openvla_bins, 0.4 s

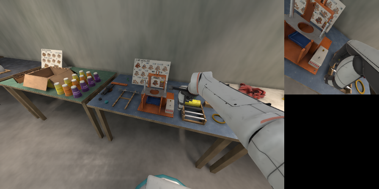R 255 72 649, -1 78 62, 27 -60 76, 20, tips 22 37 176, 22 95 178, 9 62 105, -14 57 94, -31 56 84. Base. Head 15 37. Camera 606, 0 -80 -60

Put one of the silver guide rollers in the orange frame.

197 149 134 129 128 127 37 128 126 129 127 132 129 128 128 130 128 128 129 128 128 128 128 128 128 128 128
